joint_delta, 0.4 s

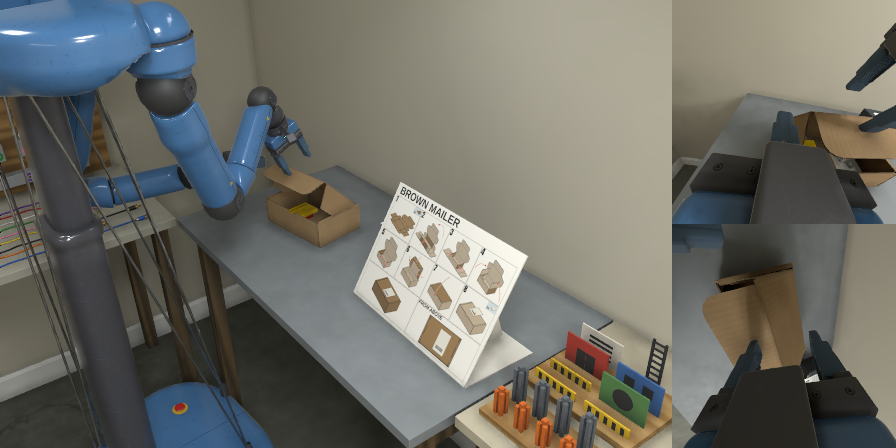R joints -34 19 105 -13 -104 -63, 530 34 1005, 40 1 -91, 91 3 40, 69. L joints -12 -26 115 -53 -11 54, 488 162 977, 99 -6 -13, -6 -100 0, 0. Torso joints 727. Base. Camera -456 -1480 1803, 52 70 -49, 78 -62 -6

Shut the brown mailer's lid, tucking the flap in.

R497493501499505503501 L528527562956411052501 B500500500
